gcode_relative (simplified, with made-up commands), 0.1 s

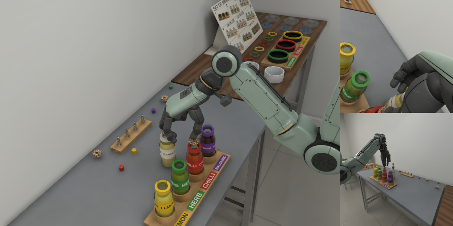R 458 148 186, 0 -2 -100, 77 64 -1, 39, tips 18 28 147, 31 86 150, 8 86 150, -13 48 79. Base. Camera -27 702 810, 56 -58 -59, -75 -66 -6

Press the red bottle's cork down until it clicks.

G91 G1 X0.0 Y0.0 Z0.0 A0.0 B0.0 C0.0 S40.7
M100 (thumb) 1.5 -0.3 0.8
